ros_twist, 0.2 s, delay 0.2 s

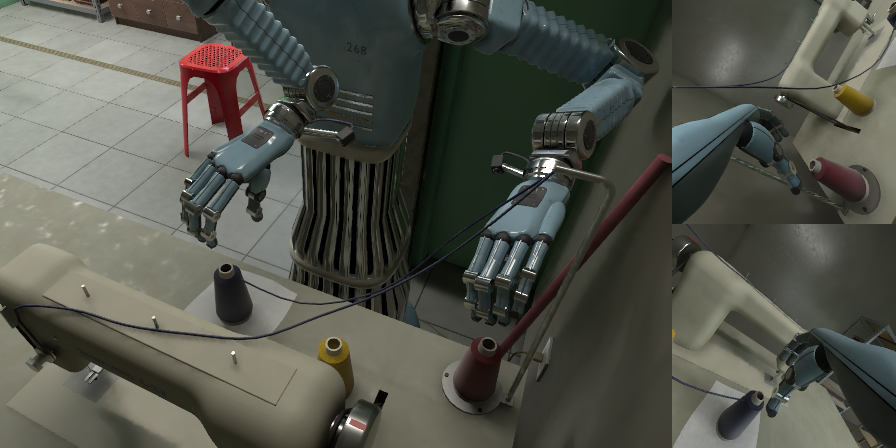R 434 -13 198, 22 -9 -97, 95 -21 24, 83, tips 16 40 127, 25 139 127, 6 139 127, -11 140 123, -28 143 106. L 393 380 192, 32 26 -91, -92 30 -24, 84, tips 16 -39 127, 25 -139 128, 6 -140 127, -11 -140 123, -28 -143 106. Camera 861 355 701, -67 -31 -68, -43 90 1

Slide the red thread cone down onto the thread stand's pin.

right_twist: {linear: {x: 0.000, y: -0.001, z: 0.000}, angular: {x: 0.00, y: 0.00, z: 0.00}}
right_gripper: {position: 0.083}
right_thumb: {thumb_x: 0.000, thumb_y: 0.000, thumb_z: 0.000}
right_index: {index_x: 0.000, index_y: 0.000, index_z: 0.000}
right_middle: {middle_x: 0.000, middle_y: 0.000, middle_z: 0.000}
right_ring: {ring_x: 0.000, ring_y: 0.000, ring_z: 0.000}
right_little: {little_x: 0.000, little_y: 0.000, little_z: 0.000}
left_twist: {linear: {x: 0.001, y: -0.001, z: 0.000}, angular: {x: 0.00, y: 0.00, z: 0.00}}
left_gripper: {position: 0.085}
left_thumb: {thumb_x: 0.000, thumb_y: 0.000, thumb_z: 0.000}
left_index: {index_x: 0.000, index_y: 0.000, index_z: 0.000}
left_middle: {middle_x: 0.000, middle_y: 0.000, middle_z: 0.000}
left_ring: {ring_x: 0.000, ring_y: 0.000, ring_z: 0.000}
left_little: {little_x: 0.000, little_y: 0.000, little_z: 0.000}
